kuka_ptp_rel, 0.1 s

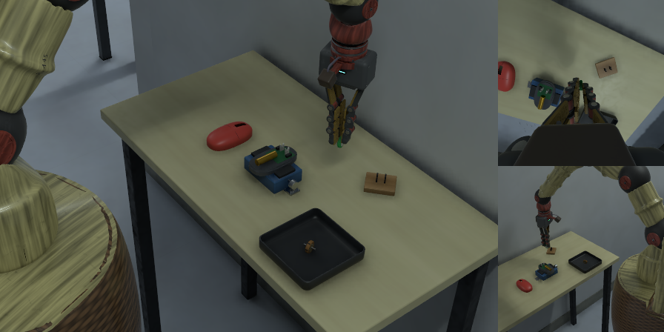R joints 17 39 27 72 0 42 -21, 679 -194 116, 0 0 -100, 7 -100 0, 6. Torso joints 337. Camera -457 -736 1063, 64 42 -64, 55 -83 0

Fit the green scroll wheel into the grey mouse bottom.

PTP_REL {A1 -1.23, A2 -1.19, A3 0.68, A4 1.46, A5 0.04, A6 -0.84, A7 4.97}
GRIP(0.0)
